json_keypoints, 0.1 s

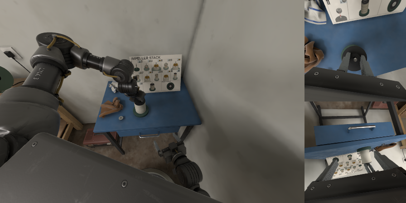R 346 19 870, 67 57 -47, -65 76 0, 110. L 528 245 937, 42 -2 -91, -4 -100 0, 30. Base. Head 18 50. Camera 123 24 1455, 61 20 -77, 31 -95 0
{"right": {"points": [265.0, -49.6, 926.1, 387.7, -30.4, 869.5, 303.6, 68.7, 870.0]}, "left": {"points": [477.8, 247.1, 1045.6, 527.4, 219.9, 936.8, 529.5, 270.1, 936.8]}, "base": [0.0, 0.0, 0.000], "head": [0.313, 0.874]}

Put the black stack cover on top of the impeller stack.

{"right": {"points": [265.1, -49.7, 926.0, 387.8, -30.5, 869.5, 303.7, 68.6, 870.0]}, "left": {"points": [478.0, 247.1, 1045.4, 527.2, 211.9, 936.6, 529.9, 278.2, 936.6]}, "base": [0.1, 0.0, 0.000]}
